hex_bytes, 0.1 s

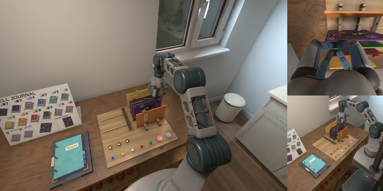R 88 630 669, -4 100 -6, -93 -1 38, 19, tips 0 -19 157, 19 0 157, 0 19 157, -19 0 157. Base. Camera 796, 0 69 73, 100 0 0

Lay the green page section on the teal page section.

7F87FE837800800800E0A800800800800800800800800800800800800800800800
